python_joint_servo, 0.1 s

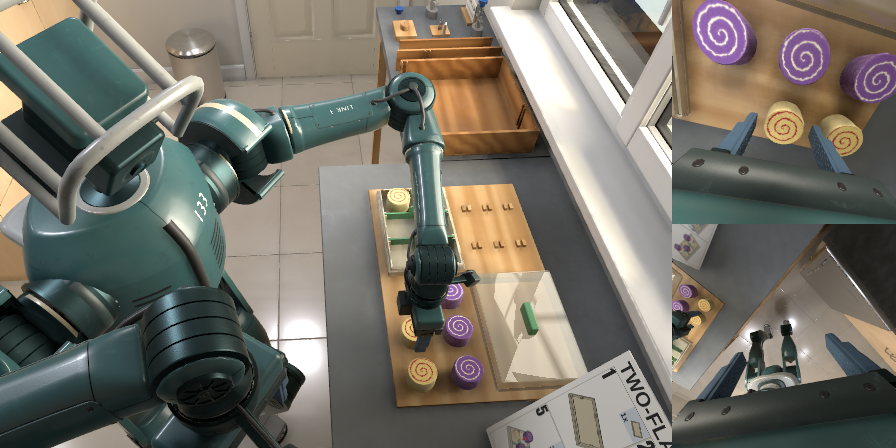R joints 152 35 -118 95 -42 99 -129, 379 -173 422, 0 0 -100, 0 -100 0, 110. L joints 99 51 -117 110 -91 70 -87, 422 233 51, -1 0 -100, 58 -81 -1, 72. Torso joints 426. Base. Camera 541 -261 947, -33 55 -77, 86 52 0
right.servo_j([2.648, 0.614, -2.066, 1.660, -0.729, 1.727, -2.252])
right.gripper.move(0.110)
left.servo_j([1.725, 0.892, -2.035, 1.915, -1.583, 1.225, -1.518])
left.gripper.move(0.072)
torso.move(0.426)
base.move(0.000, 0.000, 0.000)

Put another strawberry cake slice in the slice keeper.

right.servo_j([2.647, 0.615, -2.067, 1.661, -0.730, 1.725, -2.251])
left.servo_j([1.714, 0.888, -2.044, 1.910, -1.596, 1.207, -1.515])
